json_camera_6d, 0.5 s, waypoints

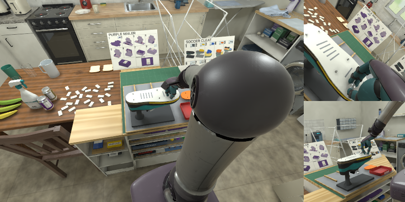R 96 -30 720, 1 66 75, -38 -69 61, 10, tips 16 34 124, 24 58 125, 5 59 125, -10 43 56, -22 42 51. Base. Camera 753, 0 -65 -76
{"arm": {"position": [0.096, -0.030, 0.720], "rotation": [-0.926, 0.288, -0.246, -0.378, -0.693, 0.614], "gripper": 0.010, "thumb": [0.016, 0.034, 0.124], "index": [0.024, 0.058, 0.125], "middle": [0.005, 0.059, 0.125], "ring": [-0.010, 0.043, 0.056], "little": [-0.022, 0.042, 0.051]}, "base": [0.000, 0.000, 0.000]}

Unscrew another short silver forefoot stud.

{"arm": {"position": [0.097, -0.031, 0.720], "rotation": [-0.149, 0.748, -0.647, -0.989, -0.114, 0.095], "gripper": 0.000, "thumb": [0.015, 0.044, 0.121], "index": [0.023, 0.053, 0.124], "middle": [0.005, 0.054, 0.123], "ring": [-0.010, 0.043, 0.056], "little": [-0.021, 0.042, 0.051]}, "base": [0.000, 0.000, 0.000]}
